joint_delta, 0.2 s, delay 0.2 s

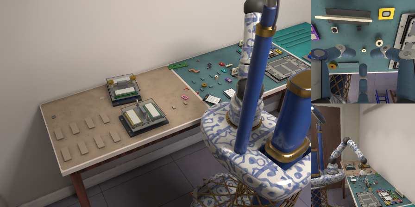R joints 40 33 -17 103 12 46 67, 333 -373 73, 0 0 -100, -65 -76 0, 32, tips 0 -25 133, 20 12 132, -20 12 132. Torso joints 550. Base. Camera -564 875 1046, 64 -42 -64, -57 -82 -4

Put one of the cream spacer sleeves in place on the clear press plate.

R499499500501500499501501t500500500i500500500m500500500 B497460499
